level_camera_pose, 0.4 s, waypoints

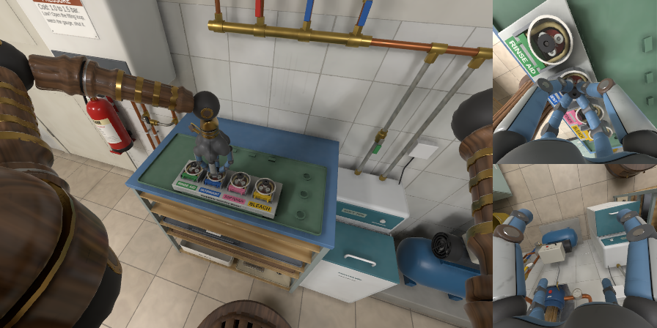R 820 450 153, 0 100 0, -25 0 97, 195, tips 0 -110 179, 109 0 179, 0 109 179, -109 0 179. L -118 617 518, 0 100 0, -3 0 100, 17, tips 0 18 179, 19 1 178, 1 -19 178, -18 -1 178. Base. Camera 709, 0 75 66, 100 0 0
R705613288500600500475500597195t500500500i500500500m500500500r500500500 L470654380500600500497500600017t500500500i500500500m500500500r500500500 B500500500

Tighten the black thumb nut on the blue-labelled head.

L470654380500600500568500574003t500482489i475498485m499525484r523501485
